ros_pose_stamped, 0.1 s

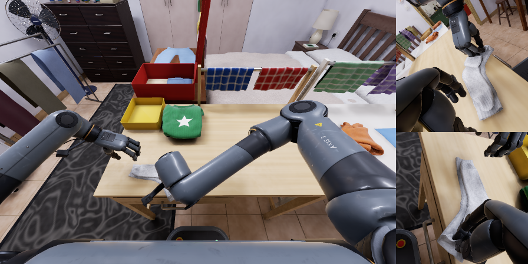R 290 93 811, -28 -23 -93, 73 58 -36, 0, tips 17 44 121, 24 57 125, 6 57 124, -13 51 121. L 409 295 855, 0 -6 -100, -1 100 -6, 56, tips 17 -10 124, 27 -82 124, 6 -83 125, -16 -83 121. Base. Head 0 50. Camera 127 0 1351, 64 0 -77, 0 -100 0
right_pose: {position: {x: 0.2899, y: 0.0931, z: 0.8108}, orientation: {x: -0.426, y: -0.886, z: 0.168, w: 0.075}}
right_gripper: {position: 0.0000}
right_thumb: {thumb_x: 0.0166, thumb_y: 0.0435, thumb_z: 0.1214}
right_index: {index_x: 0.0244, index_y: 0.0567, index_z: 0.1245}
right_middle: {middle_x: 0.0056, middle_y: 0.0574, middle_z: 0.1244}
right_ring: {ring_x: -0.0129, ring_y: 0.0512, ring_z: 0.1209}
left_pose: {position: {x: 0.4094, y: 0.2953, z: 0.8550}, orientation: {x: -0.006, y: 1.000, z: -0.029, w: 0.001}}
left_gripper: {position: 0.0558}
left_thumb: {thumb_x: 0.0169, thumb_y: -0.0102, thumb_z: 0.1235}
left_index: {index_x: 0.0268, index_y: -0.0822, index_z: 0.1244}
left_middle: {middle_x: 0.0056, middle_y: -0.0827, middle_z: 0.1245}
left_ring: {ring_x: -0.0158, ring_y: -0.0832, ring_z: 0.1206}
base: {forward: 0.0000, left: 0.0000, turn_left: 0.000}
head: {pan: -0.001, tilt: 0.872}

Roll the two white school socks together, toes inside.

right_pose: {position: {x: 0.2969, y: 0.0993, z: 0.8093}, orientation: {x: -0.421, y: -0.877, z: 0.212, w: 0.097}}
right_thumb: {thumb_x: 0.0210, thumb_y: 0.0700, thumb_z: 0.1072}
right_index: {index_x: 0.0224, index_y: 0.0373, index_z: 0.1155}
right_middle: {middle_x: 0.0056, middle_y: 0.0477, middle_z: 0.1201}
right_ring: {ring_x: -0.0131, ring_y: 0.0516, ring_z: 0.1209}
left_thumb: {thumb_x: 0.0169, thumb_y: -0.0105, thumb_z: 0.1235}
left_index: {index_x: 0.0272, index_y: -0.0817, index_z: 0.1244}
left_middle: {middle_x: 0.0056, middle_y: -0.0830, middle_z: 0.1246}
left_ring: {ring_x: -0.0163, ring_y: -0.0833, ring_z: 0.1206}
base: {forward: 0.0000, left: 0.0001, turn_left: 0.000}
